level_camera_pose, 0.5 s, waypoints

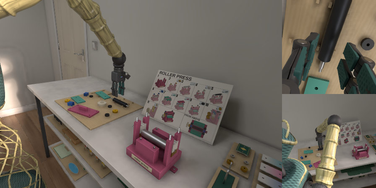R -132 355 949, -1 100 -1, -66 -1 -75, 43. Base. Camera 442, 2 35 94, 100 -7 0
R467589487499600499434499425043 B500500500

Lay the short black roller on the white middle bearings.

R470594484500600499433499426043
